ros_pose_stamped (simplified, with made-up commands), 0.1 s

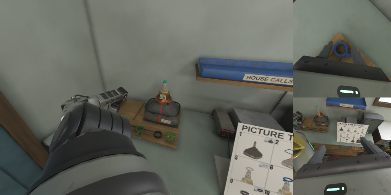R 211 -179 590, 57 61 -55, 81 -52 26, 110. L 56 711 56, -58 14 -81, 23 97 0, 59. Base. Head 66 31. Camera 77 82 547, 35 78 -51, 91 -41 0
right_pose: {position: {x: 0.2108, y: -0.1792, z: 0.5898}, orientation: {x: -0.741, y: -0.477, z: -0.458, w: 0.116}}
right_gripper: {position: 0.1100}
left_pose: {position: {x: 0.0562, y: 0.7113, z: 0.0561}, orientation: {x: -0.111, y: -0.944, z: -0.036, w: 0.309}}
left_gripper: {position: 0.0587}
base: {forward: 0.0000, left: 0.0000, turn_left: 0.000}
head: {pan: 1.153, tilt: 0.540}

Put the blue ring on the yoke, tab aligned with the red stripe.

right_pose: {position: {x: 0.2109, y: -0.1793, z: 0.5897}, orientation: {x: -0.741, y: -0.477, z: -0.458, w: 0.116}}
left_pose: {position: {x: 0.0572, y: 0.7110, z: 0.0409}, orientation: {x: -0.111, y: -0.944, z: -0.038, w: 0.307}}
